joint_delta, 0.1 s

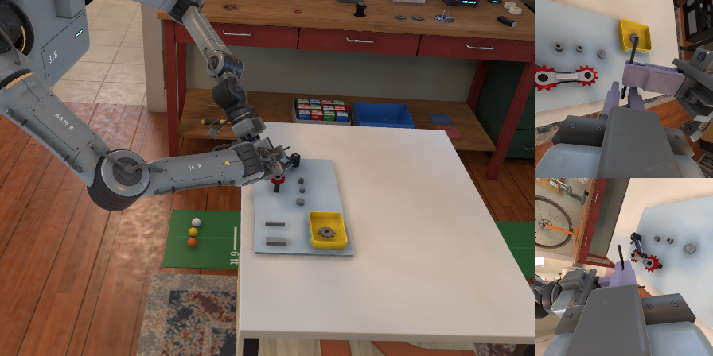R joints 50 15 -69 67 -34 11 89, 559 133 166, 15 90 -41, 57 -42 -71, 3. L joints 50 51 -81 107 -22 -30 112, 531 130 138, 57 -41 -71, -15 -90 40, 19. Torso joints 526. Base. Camera 642 -1099 984, -6 81 -59, 99 13 7

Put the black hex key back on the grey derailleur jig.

R500500500500500500500497 L500500500500499501500507 B500500500
